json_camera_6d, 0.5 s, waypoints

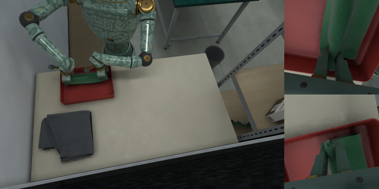R -515 -94 1155, -39 39 84, -16 -92 35, 16. L -269 -128 1187, -5 37 93, -15 -92 36, 14. Base. Camera 1136, 6 -37 -93
{"right": {"position": [-0.515, -0.094, 1.155], "rotation": [-0.908, -0.002, -0.418, -0.161, -0.921, 0.355], "gripper": 0.016}, "left": {"position": [-0.269, -0.128, 1.187], "rotation": [-0.988, 0.118, -0.101, -0.147, -0.920, 0.363], "gripper": 0.014}, "base": [0.000, 0.000, 0.000]}

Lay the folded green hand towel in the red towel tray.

{"right": {"position": [-0.513, -0.081, 1.156], "rotation": [-0.908, 0.000, -0.419, -0.165, -0.918, 0.359], "gripper": 0.011}, "left": {"position": [-0.267, -0.115, 1.189], "rotation": [-0.985, 0.133, -0.113, -0.166, -0.916, 0.364], "gripper": 0.010}, "base": [0.000, 0.000, -0.001]}
